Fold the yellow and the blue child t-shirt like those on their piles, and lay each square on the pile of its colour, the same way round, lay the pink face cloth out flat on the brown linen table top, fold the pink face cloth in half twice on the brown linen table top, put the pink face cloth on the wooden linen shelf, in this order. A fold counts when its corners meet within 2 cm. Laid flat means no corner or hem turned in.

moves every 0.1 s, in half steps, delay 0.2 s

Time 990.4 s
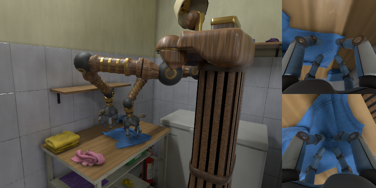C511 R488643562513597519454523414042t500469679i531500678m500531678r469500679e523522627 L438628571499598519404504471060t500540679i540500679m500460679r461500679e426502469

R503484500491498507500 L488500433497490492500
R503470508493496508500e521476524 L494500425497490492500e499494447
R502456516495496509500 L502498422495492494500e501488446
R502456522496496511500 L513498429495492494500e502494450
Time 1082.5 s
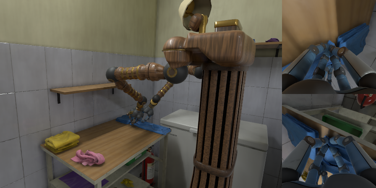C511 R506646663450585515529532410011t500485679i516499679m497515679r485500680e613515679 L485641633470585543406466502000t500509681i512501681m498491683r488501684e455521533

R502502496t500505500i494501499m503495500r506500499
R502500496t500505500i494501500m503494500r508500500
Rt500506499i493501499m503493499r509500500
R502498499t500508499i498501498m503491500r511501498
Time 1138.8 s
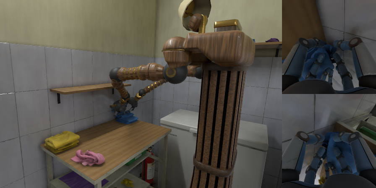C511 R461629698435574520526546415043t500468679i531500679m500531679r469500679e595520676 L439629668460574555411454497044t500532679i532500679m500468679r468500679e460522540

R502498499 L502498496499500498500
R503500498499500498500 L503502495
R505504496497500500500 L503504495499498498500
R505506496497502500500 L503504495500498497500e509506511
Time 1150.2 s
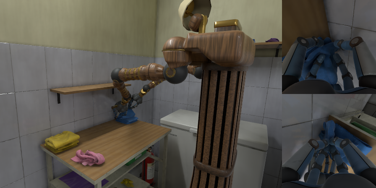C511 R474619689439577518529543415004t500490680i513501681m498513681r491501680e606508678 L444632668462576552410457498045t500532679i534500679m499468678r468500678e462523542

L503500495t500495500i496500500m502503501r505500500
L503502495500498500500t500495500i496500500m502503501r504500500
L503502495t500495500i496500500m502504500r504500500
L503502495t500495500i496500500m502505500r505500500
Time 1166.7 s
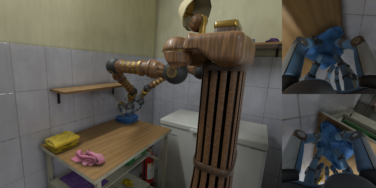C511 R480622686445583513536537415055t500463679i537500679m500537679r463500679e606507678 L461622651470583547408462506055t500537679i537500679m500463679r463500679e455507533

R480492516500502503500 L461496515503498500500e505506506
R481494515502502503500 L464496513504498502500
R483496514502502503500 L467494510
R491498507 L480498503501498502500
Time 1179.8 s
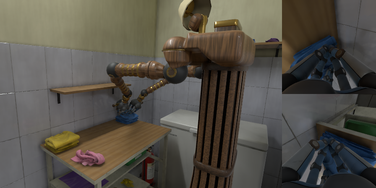C511 R474635693445582516512526404007t500489683i511499684m495515682r488500683e603524677 L449627656468582547407462502000t500507682i511498684m495487682r488500684e456514535

Rt500515493i480501491m505485491r518499492 Le506498508
R501498494t500516492i476501488m505481488r523499490
hold
hold
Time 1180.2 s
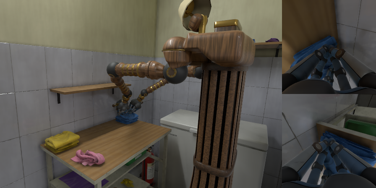C511 R474635693445582516512526404003t500491683i511500684m496514682r489500684e602523678 L449628656468582547407462502000t500507682i511498684m495487682r488500684e457513536

Rr521499489
Rt500516492
R500498497r521499489
hold
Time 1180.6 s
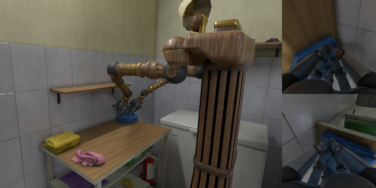C511 R474635693446582516512526404003t500492683i511500684m496514682r490501684e602523678 L449627656468582547407462502000t500507682i511498684m495487682r488500684e457513536

hold
R499494496502498499500
R499490496
R501486494503496500500
R501484494503494500500
R499484496504494499500
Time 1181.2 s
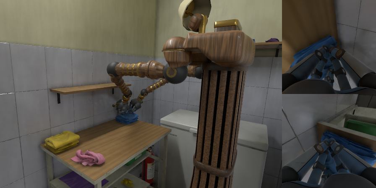C511 R474634693446582516513527405003t500492683i511500684m496514682r490501684e602521678 L449627656468582547407462502000t500507682i511498684m495487682r488500684e457513536

R499484496504494499500
R499482496503496498500
R499482496503496498500
R501486494503496500500
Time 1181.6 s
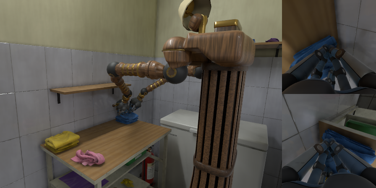C511 R473631692445582516518530406002t500492683i511500684m496514682r490501684e601518678 L449627656468582547407462502000t500507682i511498684m495487682r488500684e457513536

R501488494503496500500
hold
hold
hold
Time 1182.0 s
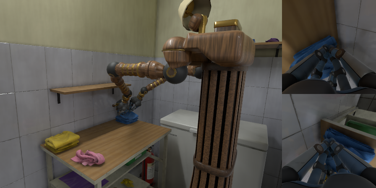C511 R473628692445582516521532407002t500492683i511500684m496514682r490501684e601516678 L449627656468582547407462502000t500507682i511498684m495487682r488500684e457513536

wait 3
R500494497 L502494499
R499490496501498502500 L502492503501498502500
R498488497504498502500 L502490506504498502500
R498488497504498502500 L501490507504498502500
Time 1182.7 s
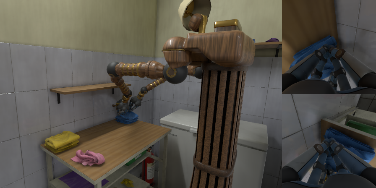C511 R473628692445582516521532407002t500492683i511500684m496514682r490501684e602515678 L449627656467582547407462502000t500507682i511498684m495487682r488500684e457512536

R496488498504498502500 L498490507
R494488499504496502500 L498492507502498503500
R494492499502496503500 L496494508
R494494499502498503500 L497496510504498502500
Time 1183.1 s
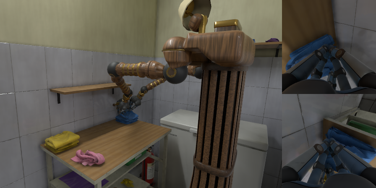C511 R472626692444581517522534409002t500492683i511500684m496514682r490501684e602515678 L449625659466581548408461500000t500507682i511498684m495487682r488500684e458513537

R493496501504498502500 L496498511
R492498503 L496500511
R491500505 L495500509
R490500503 L493502508
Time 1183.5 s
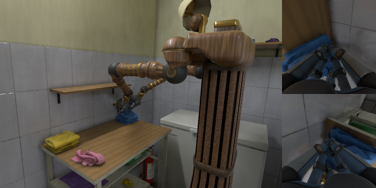C511 R470625693442580517524537410002t500492683i511501684m496514682r490501684e601516678 L448625662464579549408460498000t500507682i511498684m495487682r488500684e459514539

R490502503 L495504507
R491504505 L495504507
R492504503 L495502507
R494504502 L497502505
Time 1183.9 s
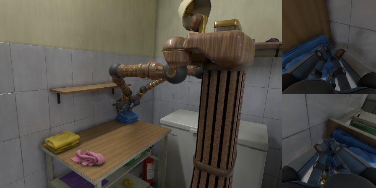C511 R468626695442580518524537410002t500492683i511501684m496514682r490501684e599516677 L447626664464579549408460498000t500507682i511498684m495487682r488500684e460516540

L498500501
hold
hold
hold
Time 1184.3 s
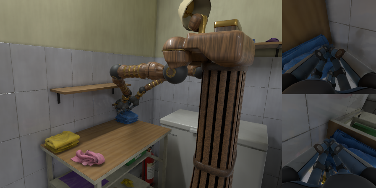C511 R467627696442580518523537410002t500492683i511501684m496514682r490501684e598517677 L446627665464579549408460498000t500507682i511498684m495487682r488500684e461517541

hold
R499502496 L500502497
R499506496 L500506497
R499508496 L500508497
R500510497 L500510497
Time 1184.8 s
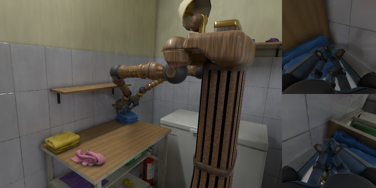C511 R466628695442580518523537410002t500492683i511501684m496514682r490501684e597517677 L446628665464579549408460498000t500507682i511498684m495487682r488500684e461518541

R499510496 L502512499
R499512496 L502512499
R500510497501502502500 L500510497
R500510497 L500510497
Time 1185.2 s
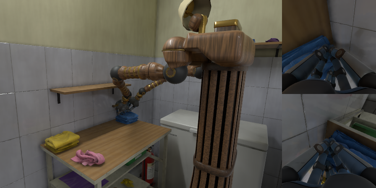C511 R466630695442580517524537410002t500492683i511500684m496514682r490501684e597520677 L446631666464579549408460498000t500507682i511498684m495487682r488500684e462520542

R500508497 L500508497
R499506496 L500506497
R499502496 Le510504513
L500500497
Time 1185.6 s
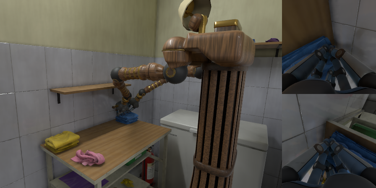C511 R466633695442579518523537410002t500492683i511500684m496514682r490501684e597522677 L446633666464579549408460498000t500507682i511498684m495487682r488500684e462522542

hold
hold
R500496497t500515492m504481489 L500496497
R499494498t500510494i482500491m504486491r516499492 L500494497t500492495i483502492m504515491r516500491
R500494500t500498496i496499495m504497495r502499495 L499494498t500504498i497502495m504503494r503500494
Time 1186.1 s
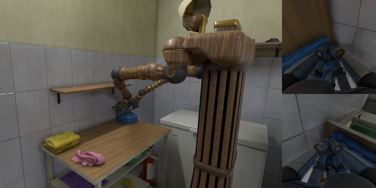C511 R466633695442579518523537410002t500492683i511500684m496514682r490501684e597523677 L445633666464579549408460498000t500507682i511498684m495487682r488500684e463521543

R502494499t500489496i510499496m504507497r498499493 L499494498t500515499i509502496m504488499r489500497
R500494497t500486497i507500494m504509498r493499493 L500494497t500514498i513501497m504488499r489500496
R499494498t500487498i519500497m505510499r482500497 L500492497t500510498i518501498m504489498
R499494498t500494500i511500498m502506500r487500501 L499492498t500505499i508500498m502496499
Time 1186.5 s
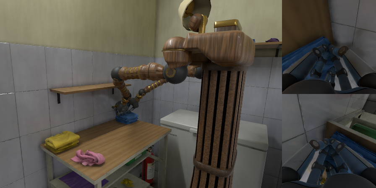C511 R465632696442579518523537410011t500486679i513499681m498516679r489500679e596522677 L445632666464579549408460498012t500515680i514500681m498483680r485500681e463521543

R500494497i506500500m501502500r492500502 Li502500498m501500499
Ri499500500r499500501 L500496497i497500499m500501501
L500496497
hold
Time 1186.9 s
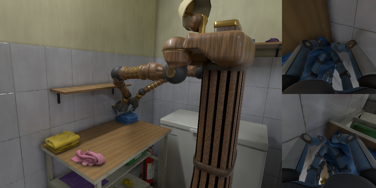C511 R465631696442579518523537410027t500477679i525500678m501524678r476500678e596521677 L445631667464579549408460498027t500522679i524500679m501477679r477500679e462520543

Ri499500500
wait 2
R503482498e492482499 L501482494
R506468498 L503464490
R511462494 L505460483
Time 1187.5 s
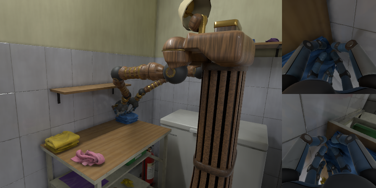C511 R465630696442579518523537410027t500477679i523500679m501523678r477500678e596520677 L445630666464579549408460498026t500523679i523500679m500477679r477500679e462519542

R517464489 L511468476497500500500
R526468482 L520470464
R537472473 L531474452500500500500
R547474463 L535478441e478472469
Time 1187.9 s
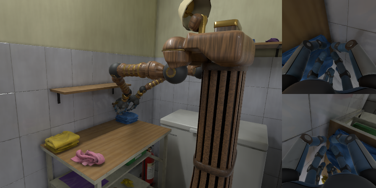C511 R469623695442579519522538410027t500477679i523500679m501523678r477500678e601514678 L447623662464580549408460498026t500523679i523500679m500477679r477500679e459512538

R552474459 L540480435e482470474
R553476461 L538480435
R550476460 L532484437
R547476463 L527486438
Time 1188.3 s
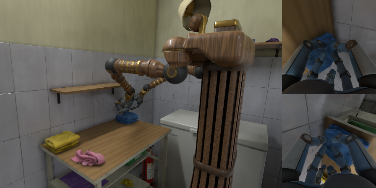C511 R480617687442579519522538410027t500477679i523500679m501523678r477500678e613512679 L455618649464579549409459498026t500523679i523500679m500477679r477500679e453505530

R544478462 L524486437
R544480462 L522488437
R543480464 L518490440e487484474
R537482466 L517492444
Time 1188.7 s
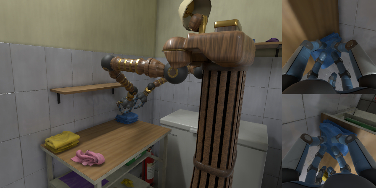C511 R490613679442579519522538410027t500477679i523500679m501523678r477500678e624510679 L461615635464579549409460498026t500523679i523500679m500477679r477500679e449501522

R534484468 L515492448
R530488471 L513496452
R524490476 L507496461
R514494486 L504498476
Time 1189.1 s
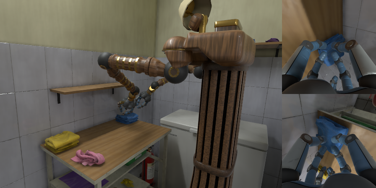C511 R498609673442579519522538410027t500477679i523500679m501523678r477500678e632509678 L464613624464579549409460498026t500523679i523500679m500477679r477500679e446499515

hold
hold
hold
R506496488500500497500t500497499i503500500m499503500r497500500 L499494476499498498500t500502500i502500500m500498500r498500500
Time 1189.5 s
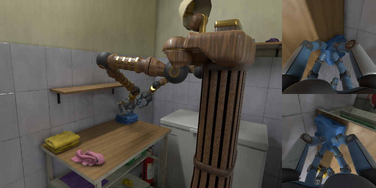C511 R500609671442579518522537410027t500477679i523500679m501523678r477500678e633508678 L465613622464579549408460498026t500523679i523500679m500477679r477500679e445498514

R514492479499502496500t500491499i509500500m499509500r492500500 L497490454498496497500t500508500i508500500m500492500r492500500
R516488472499504496500t500489500i511500500m500511500r489500500 L494488441495496497500t500512500i512500500m500488500r488500500e492476471
R518490471499504493500m500509501 L493488434495496497500e490470462
R519490469499504493500 L491486428495494497500r494500500e488472453
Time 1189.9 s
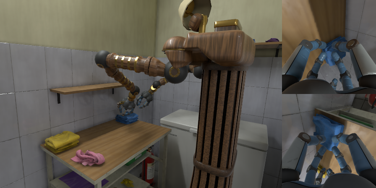C511 R502608668444581519522536409041t500469678i530500678m500530678r471500678e634507678 L464612614464581546408461497039t500530679i529500679m500471679r471500679e443495509

R520488467499504493500 L490486423493494495500e489472450
R523488464498506491500m500501500 L491486418493494495500e489468445
R524488463497506492500 L490484413493492495500e491466441
R525488460497506492500 L489484409492492493500e487486426
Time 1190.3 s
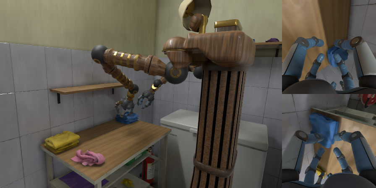C511 R507606662449584520521534408049t500465679i534500679m500534679r466500678e633503678 L462609597465584542407464495050t500535679i535500679m500465679r466500679e441488497

R526486459497504490500 L490482406492492493500e485498413
R525488457498504488500 L488484405492492493500e491488415
R525488460498506488500 L488484405492492493500e496492414
R527488460497506490500 L490484406493492495500e497500406
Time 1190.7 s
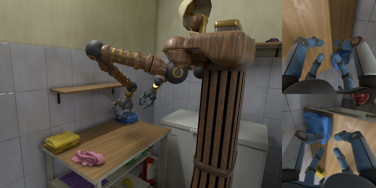C511 R513603653456587520519531407050t500465679i534500679m500535679r465500678e631499677 L460606577467588535406468491050t500535679i535500679m500465679r466500679e438485478

R526486459498506491500 L488482407493492495500e503488411
R525486460498506491500 L489484409492492493500e511476417
R524488463498506491500 L489484412492494493500e512496409
R523490464497506492500 L490486416493494495500e515500412
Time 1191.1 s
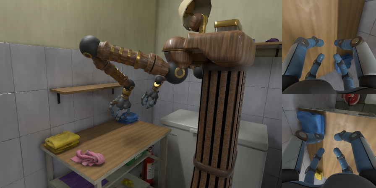C511 R519601645463590521516529406050t500465679i534500679m500535679r465500678e628496677 L457602556469591529405472486050t500535679i535500679m500465679r466500679e439482458

R520490467497504492500 L491486421493494495500e520486425
R521490468498504491500 L491486428495494497500e520502423
R520490474499504493500 L493488434495494497500e520508428
R517492476498504494500 L494490441495494497500e520494448
